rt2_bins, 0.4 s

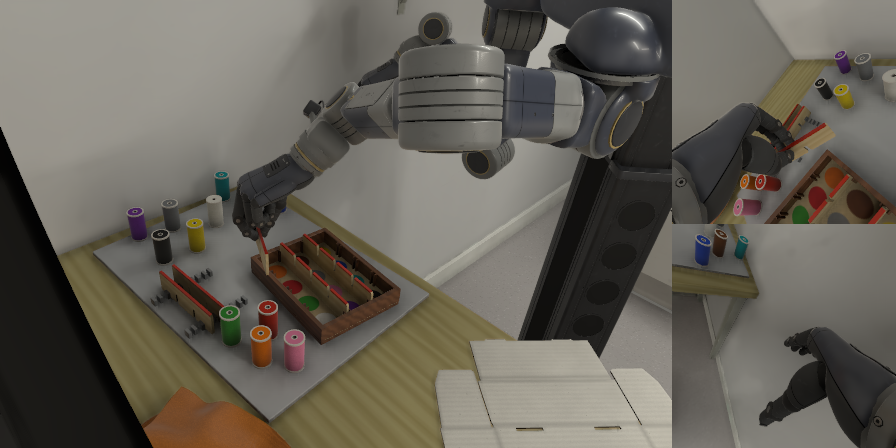R 324 -316 112, 0 0 -100, 100 0 0, 96, tips 15 -12 123, 21 106 124, 4 106 125, -13 107 122, -28 104 102. L 516 182 128, 12 4 -99, -94 -33 -13, 0, tips 15 -39 124, 24 -52 125, 6 -52 125, -10 -42 57, -22 -41 52. Base. Camera 384 872 627, 1 -82 -57, -100 -5 5

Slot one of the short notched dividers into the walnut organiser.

0 128 128 128 128 128 128 0 128 128 128 128 128 128 128 128 128 128 128 128 128 128 128 113 120 128 129 129 68 255 128 128 128 128 128 128 128 128 128 128 127 127 128 127 127 128 128 128
